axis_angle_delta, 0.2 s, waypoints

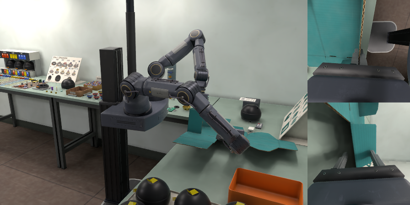R 600 -155 871, -7 95 -31, 5 31 95, 70. L 364 47 915, -3 -25 -97, -99 10 1, 2. Base. Camera 600 -1501 1475, -30 91 -30, 95 31 -1

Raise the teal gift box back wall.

right position: 0.0 0.9 -0.4; rotation: 0.96 -0.20 0.17 2.7; gripper: 3.2
left position: 0.0 -0.2 0.1; rotation: -0.49 -0.19 -0.85 2.4; gripper: 0.0
